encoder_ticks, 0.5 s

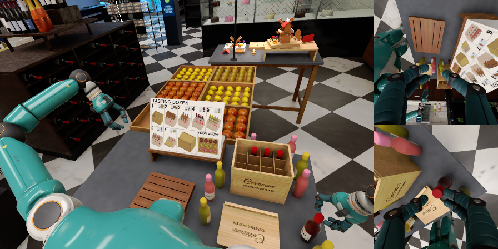R joints 83 117 -95 109 119 -55 133, 349 -485 209, 23 24 -94, -66 -67 -33, 29, tips 0 -24 145, 12 23 146, -12 23 147. L joints 114 91 -90 88 -42 89 23, 435 316 427, 1 -49 -87, 100 1 1, 26, tips 0 22 146, 12 -21 147, -12 -21 147. Torso joints 485. Base. Camera -84 -209 902, 73 31 -61, 31 -94 -11
2997,3374,964,3291,3404,1427,3566,29,0,-24,145,12,23,146,-12,23,147,3348,3081,1020,3044,1571,3060,2313,26,0,22,146,12,-21,147,-12,-21,147,485,0,0,2048

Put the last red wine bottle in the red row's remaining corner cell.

2966,3341,941,3286,3395,1486,3564,35,0,-27,145,12,25,146,-12,25,147,3347,3081,1020,3043,1571,3060,2313,26,0,22,146,12,-21,147,-12,-21,147,485,0,0,2048
